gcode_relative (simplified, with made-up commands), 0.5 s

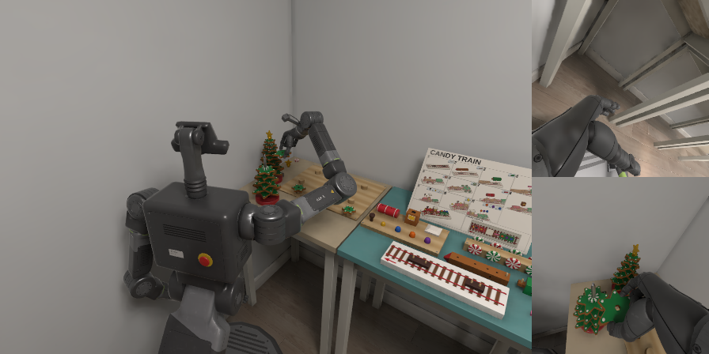R 547 -120 1111, -22 35 -91, 84 54 0, 32, tips 15 14 124, 15 76 125, 6 45 63, -10 43 56, -22 42 51. L 180 0 494, -18 -96 -22, -94 10 33, 96, tips 15 12 123, 21 -106 124, 4 -106 125, -13 -107 122, -28 -104 102. Base. Camera -620 -468 1670, 82 31 -49, 32 -95 -6

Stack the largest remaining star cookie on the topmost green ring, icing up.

T1 G91 G1 X-6.7 Y71.0 Z2.1 A-0.3 B-0.3 C4.1 S16.1
T2 G91 G1 X0.1 Y0.3 Z0.0
